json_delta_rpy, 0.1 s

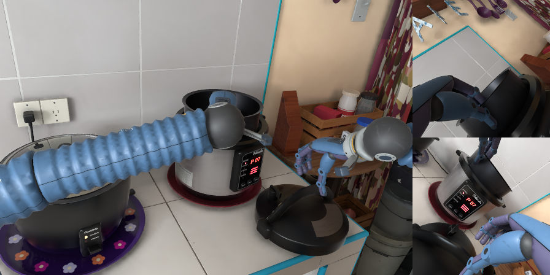R 646 -225 1099, 20 -2 -98, 93 31 19, 63, tips 15 2 143, 23 80 142, 6 80 142, -10 81 137. L 777 -12 1195, 62 -15 -77, -74 20 -64, 2, tips 16 -29 144, 24 -46 142, 7 -47 142, -10 -52 137. Camera 39 225 1565, 85 -22 -47, -21 -97 8

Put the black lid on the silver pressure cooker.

{"right": {"position": {"x": -0.4, "y": 0.0, "z": 0.2}}, "left": {"position": {"x": 0.7, "y": -0.5, "z": -6.1}, "rotation": {"roll": 0.2, "pitch": 1.5, "yaw": 0.0}, "grip": 0.00}}
